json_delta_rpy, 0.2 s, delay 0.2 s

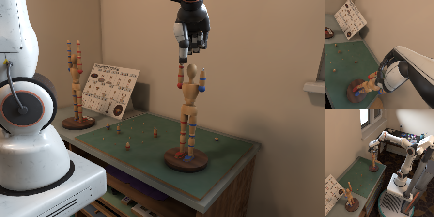R 514 -114 357, 5 0 -100, 89 46 4, 0, tips 24 54 154, 27 76 156, 9 64 89, -14 61 80, -31 59 73. Base. Camera -158 -517 435, 78 56 -29, 59 -81 4

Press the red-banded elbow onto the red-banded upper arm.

{"arm": {"position": {"x": 2.6, "y": -0.8, "z": 15.9}, "rotation": {"roll": 0.0, "pitch": 0.0, "yaw": -1.0}, "grip": 0.03, "thumb": {"thumb_x": 0.0, "thumb_y": -0.7, "thumb_z": 0.0}, "index": {"index_x": 0.0, "index_y": 2.9, "index_z": 0.1}, "middle": {"middle_x": 0.0, "middle_y": -1.7, "middle_z": 7.9}, "ring": {"ring_x": 0.5, "ring_y": -1.8, "ring_z": 5.8}, "little": {"little_x": -0.1, "little_y": -2.2, "little_z": 4.2}}}
